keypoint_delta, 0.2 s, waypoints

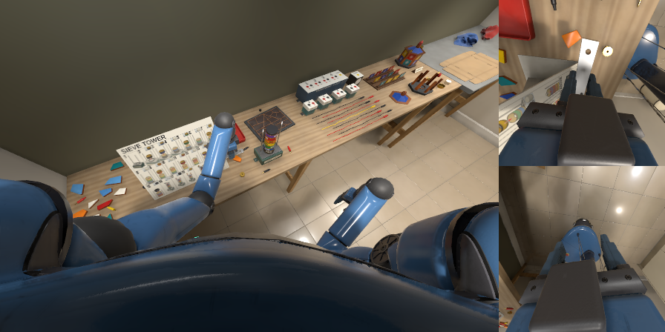R 429 741 200, 0 100 0, 73 0 -68, 69. L -94 700 456, 0 100 0, 40 0 -92, 23. Base. Camera 840, 0 87 48, 100 0 0

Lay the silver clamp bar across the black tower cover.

R500500500 L539464538490499521508499479 B500500500
